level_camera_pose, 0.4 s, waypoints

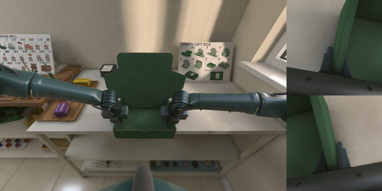R 135 460 368, 1 94 33, 100 0 -1, 14. L -124 458 372, -1 94 34, 100 1 -1, 9. Base. Head 0 39. Camera 480, 0 63 78, 100 0 0
R534615342501594533600500499014 L469614343499594534600501499009 B500500500 E500500

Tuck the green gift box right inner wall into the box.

R534616343502593536600498498000 L469616343499593535600501499000
